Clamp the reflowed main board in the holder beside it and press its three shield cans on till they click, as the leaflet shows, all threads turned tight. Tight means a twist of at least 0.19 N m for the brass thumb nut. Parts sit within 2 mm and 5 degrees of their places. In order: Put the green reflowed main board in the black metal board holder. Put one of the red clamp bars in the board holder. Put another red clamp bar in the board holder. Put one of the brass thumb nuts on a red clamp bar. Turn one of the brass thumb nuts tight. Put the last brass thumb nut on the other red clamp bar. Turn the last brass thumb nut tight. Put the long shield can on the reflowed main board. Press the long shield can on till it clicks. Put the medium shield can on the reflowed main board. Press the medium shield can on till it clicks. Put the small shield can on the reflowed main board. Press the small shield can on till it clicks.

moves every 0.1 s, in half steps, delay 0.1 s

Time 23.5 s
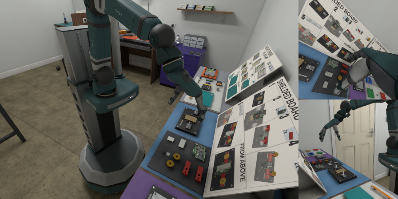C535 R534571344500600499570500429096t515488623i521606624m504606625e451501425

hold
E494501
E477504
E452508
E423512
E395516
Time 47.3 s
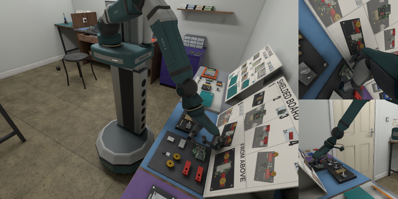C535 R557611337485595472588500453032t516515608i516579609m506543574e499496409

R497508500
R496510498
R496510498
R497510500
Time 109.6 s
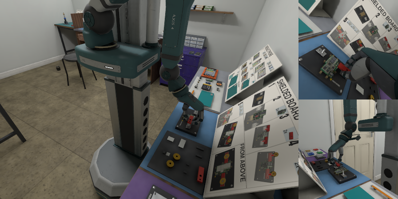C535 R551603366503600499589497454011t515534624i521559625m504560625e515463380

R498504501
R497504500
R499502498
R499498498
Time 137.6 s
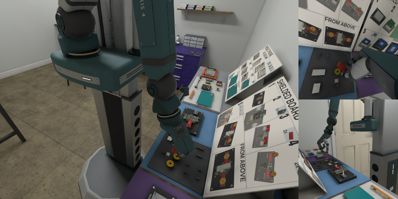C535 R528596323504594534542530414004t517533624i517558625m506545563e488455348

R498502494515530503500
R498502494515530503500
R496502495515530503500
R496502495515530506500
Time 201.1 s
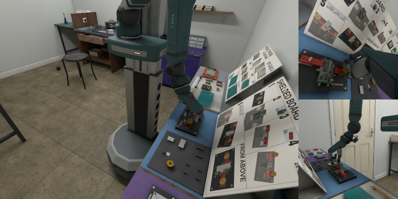C535 R551604364501600498560498420002t502534625i527557625m506544568e520466400

Rt512507498i494495497
Rt513508498i494494497m500500501
Rt513509497i494493497
Ri495492497
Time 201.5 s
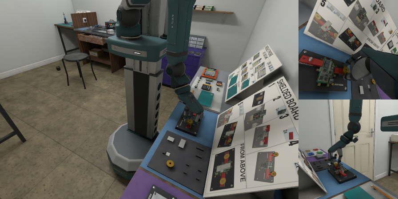C535 R551604364501600498560498420009t508529625i521561625m506544569e520466400

Rt510512497
Rt505500500i498503500
Rt504497499i499505500
Rt502496499i499506500
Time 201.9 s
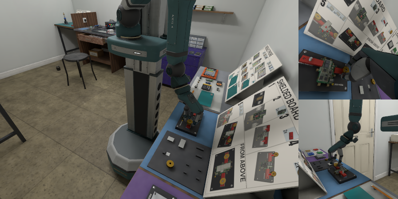C535 R551604364501600498560498420012t515527625i515564625m506544569e520466400

Rt496498500i503504500
Rt489501500i510500500
Rt484505500i514495500
Rt486508500i513492500
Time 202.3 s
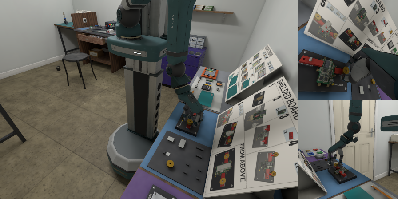C535 R551604364501600498560498420016t509525625i522567625m506544569e520466400

Rt493509500i506492500
Rt503510500i499491499
Rt508511499i494489497
Rt510507500
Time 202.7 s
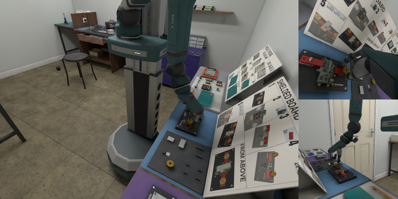C535 R551604364501600498560498420002t500534625i529557625m506544569e520466400

Ri496494498
Rt510506499i496495498
Rt511506499i495495498
Rt512506498i494495497
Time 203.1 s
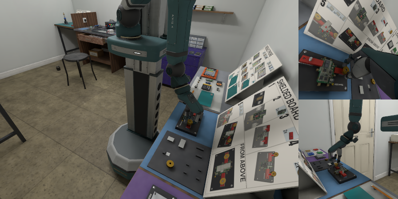C535 R551604364501600498560498420003t503533625i527557625m506544569e520466400

Rt512507498i493495497
Rt512509497i493494497
Rt511510497i494493497
Rt510511497
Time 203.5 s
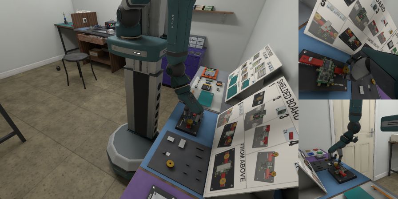C535 R551604364501600498560498420009t510529625i518562625m506544569e520466400

Rt505500500i498502501
Rt504498500i499504501
Rt503496499i499506500
Rt499497499i501504499
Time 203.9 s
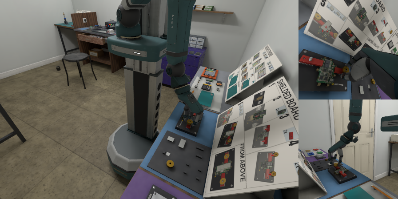C535 R551604364501600498560498420013t516526625i515565626m506544569e520466400

Rt491499500i507502500
Rt485504500i513497500
Rt484507500i514493500
Rt490509500i509492500
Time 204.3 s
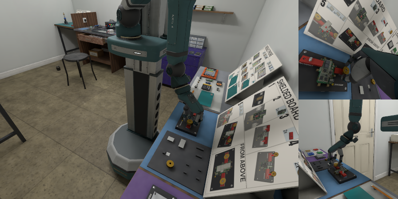C535 R551604364501600498560498420014t505526625i525566625m506544569e520466400

Rt499509500i501491499
Rt507511500i496490498
Rt510511499i494489497
Rt510507499i496494498
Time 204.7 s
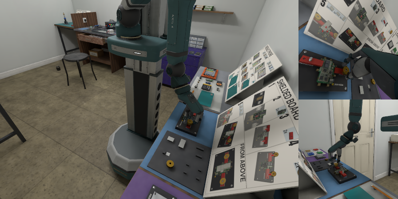C535 R551604364501600498560498420001t501534625i528556625m506544569e520466400

Rt510506499i496495498
Rt511505499i495495497
R500500500t511506498i494495497
Rt512507498i494495497
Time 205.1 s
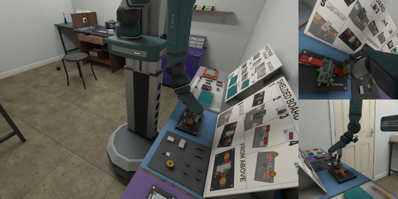C535 R551604364501600498560498420004t504532625i526558625m506544569e520466400

Rt512508498i494494498
Rt512510497i495493497
Rt511511497i496492497
hold
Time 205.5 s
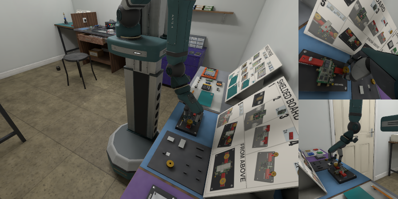C535 R551604364501600498560498420010t511528625i518562625m506544569e520466400

Rt505499500i498503500
Rt503496500i498506501
Rt502496500i499505500
Rt495498500i504503500
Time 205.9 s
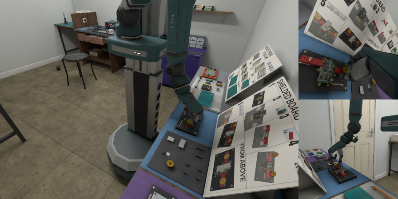C535 R551604364501600498560498420015t516526625i515566625m506544569e520466400

Rt488502500i511499500
Rt484506500i515495500
Rt487508500i512492500
Rt495509499i504492499
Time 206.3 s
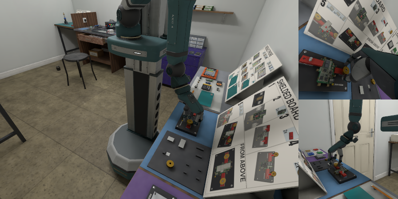C535 R551604364501600498560498420014t505526625i525566625m506544569e520466400

Rt504511499i497490498
Rt509511499i494489497
Rt510507500i495493498
hold
